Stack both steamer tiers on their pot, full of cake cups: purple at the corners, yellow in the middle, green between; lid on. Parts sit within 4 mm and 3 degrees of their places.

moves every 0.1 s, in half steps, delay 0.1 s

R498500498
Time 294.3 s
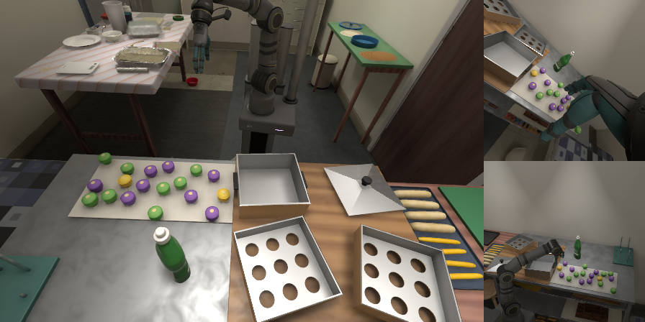C547 R469579437500600500484500401081t513490603i518589604m503590605e528561507

R498494498
R498480498e500482500
R500462500e500464500
R500444500e500450500
R500438500e498446498
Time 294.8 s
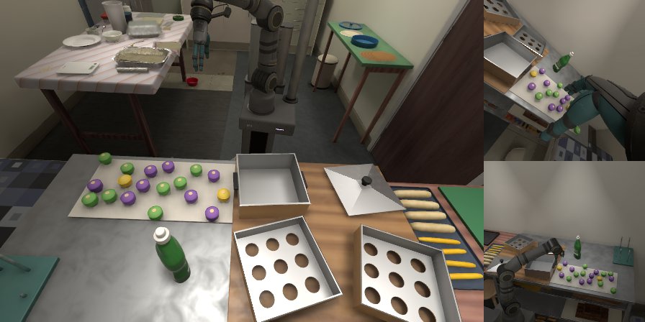C547 R469575437500600500484500401081t513490603i518589604m503590605e528556506

R498440498e498446498
R498452498e500446500
R498468498e503454505
hold
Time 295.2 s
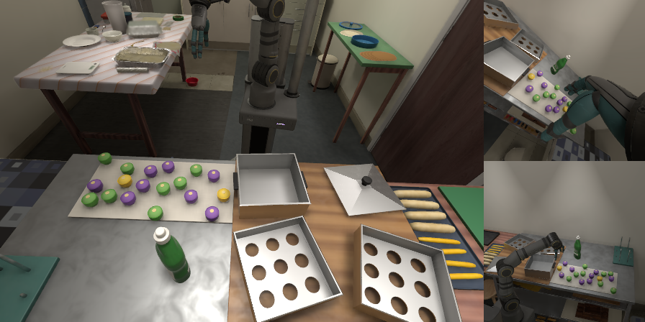C547 R469566437500600500484500401081t513490603i518589604m503590605e528548506

hold
hold
hold
B501501500
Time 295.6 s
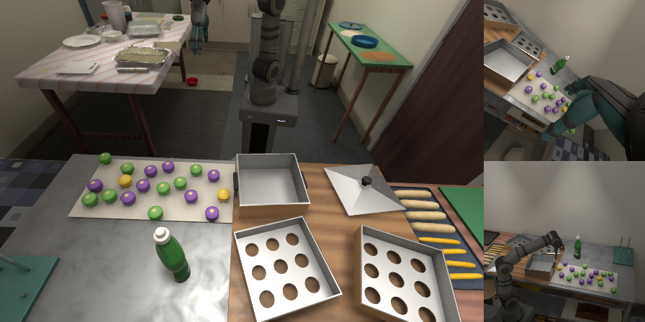C547 R469565437500600500484500401081t513490603i518589604m503590605e528546507

B507505503
B518511507
B529518511
B539524514
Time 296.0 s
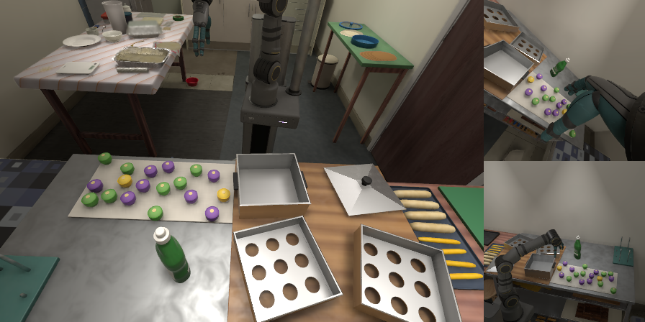C547 R473565429500600500486500401081t513490603i518589604m503590605e531546499

B546529517
B551533519
B553535520
B553535520
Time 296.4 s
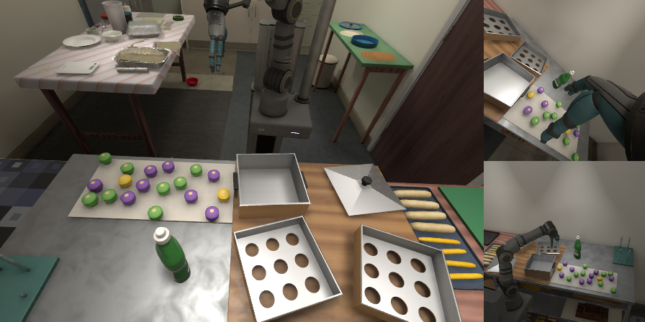C547 R489565402500600500491500400081t513490603i518589604m503590605e543546477

B551533519
B547530517
B540525515
B530519512
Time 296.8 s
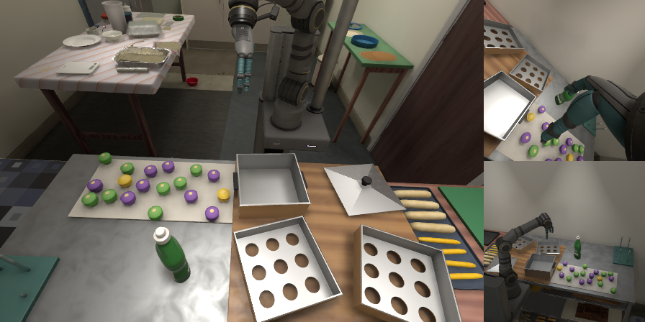C547 R505565378500600500497500400081t513490603i518589604m503590605e555546455

B520513508
hold
hold
hold
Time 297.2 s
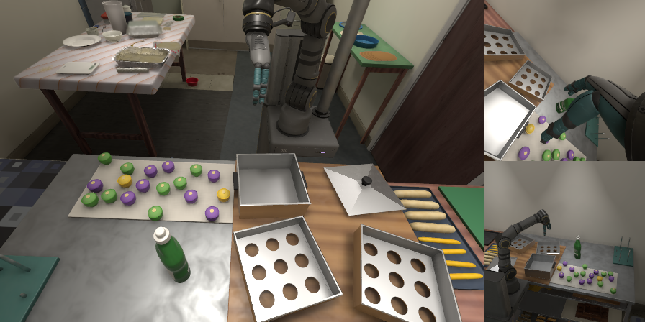C547 R510565372500600500498500400081t513490603i518589604m503590605e558546450

hold
hold
hold
hold
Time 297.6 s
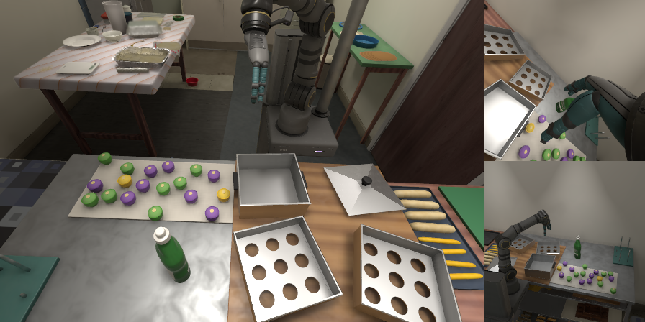C547 R509564373500600500498500400081t513490603i518589604m504590605e558546450

Ri501500500m501500500
Ri502500500
Rm502500500
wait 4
R508500487502494500500t500502501i500495501m500498500
R519502473502488500500t500507501i500490501m500492500
R534518453504478503500t500512501i500486501m500488500
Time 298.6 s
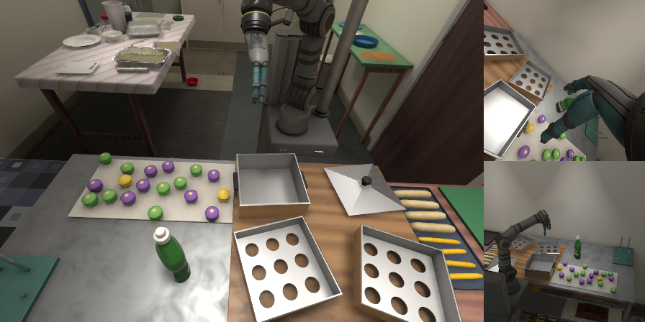C547 R510565372500600500500500400081t513490604i520585605m506588605e558546449

R545538439506470503500t500511501i500488500m500488500
R553556430507460505500t500509500i500489500m500488500
R555564426507456505500t500505499i500490500m500488500
R555564428507452507500t500504498i500496500m500490500
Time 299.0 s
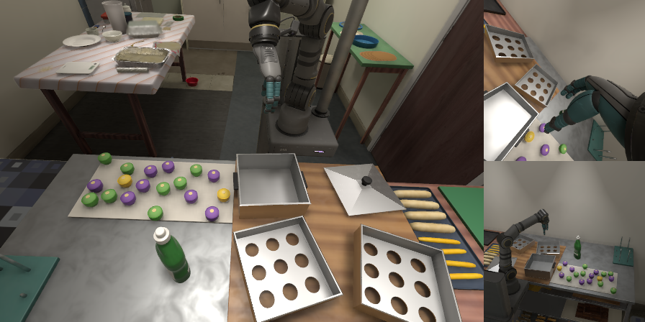C547 R517571363497600503517504402055t513504606i520570606m505573605e556547444

R552562432505452507500t500508500i500497500m500495500
R550560435505452507500t500503500i500497500
R547560439505452507500t501515499i500490499m500492498
R547560441505452507500t500502500i500499500m500499500
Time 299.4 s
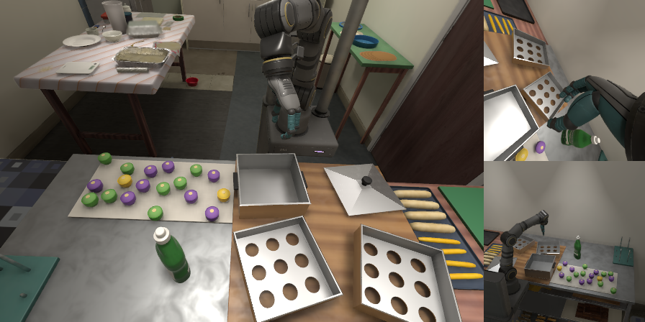C547 R526581352492600505543508410043t513510605i520564606m505566605e553548437

R544558443505450509500t500502500i500501500m500499500
R544558445503450509500i500504500m500503501
R542556446503452509500
R542556446503452509500
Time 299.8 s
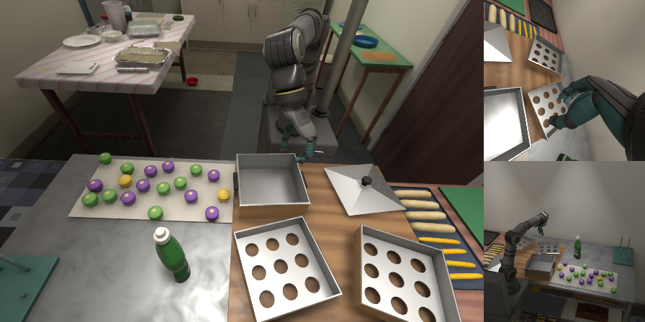C547 R533591342485599505566513426037t513514605i520564605m505564605e550551427

R541556448503452509500
R541558448501452508500
R541560450500452510500
R541562450498452510500
